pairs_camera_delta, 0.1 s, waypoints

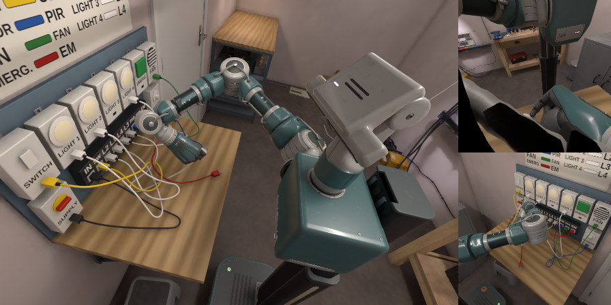R -105 -2 794, 28 19 94, 71 62 -33, 1, tips 14 34 123, 17 55 123, 7 44 64, -10 42 56, -22 42 51. Base. Camera 738, 15 -69 -71

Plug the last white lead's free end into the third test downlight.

position x=-18 y=-31 z=-13 rotation rx=+2.5 ry=-13.9 rz=-17.0 grip=-1 thumb thumb_x=+5 thumb_y=+27 thumb_z=-12 index index_x=+4 index_y=-23 index_z=-12 middle middle_x=+0 middle_y=+0 middle_z=+1 ring ring_x=+0 ring_y=+0 ring_z=+0 little little_x=+1 little_y=-1 little_z=+0 | base forward=+0 left=+0 turn_left=+0.0
